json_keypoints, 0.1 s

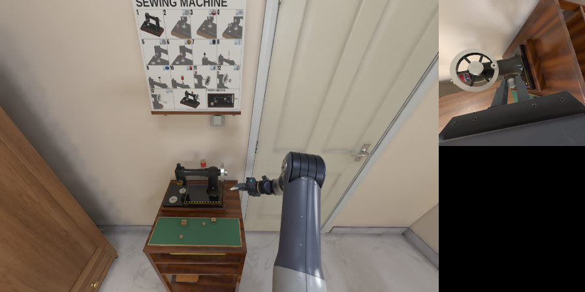R 624 46 158, 41 80 -44, 0 -49 -87, 19. Base. Head 0 32. Camera 31 153 810, 85 0 -53, 0 -100 0
{"arm": {"points": [575.0, -49.5, 211.4, 624.2, 55.6, 175.1, 624.1, 36.6, 140.9]}, "base": [0.0, 0.0, 0.000], "head": [0.001, 0.558]}

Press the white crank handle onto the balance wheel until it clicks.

{"arm": {"points": [597.7, -61.3, 193.9, 647.1, 47.7, 176.5, 647.2, 38.8, 147.5]}, "base": [0.0, -0.1, 0.000]}
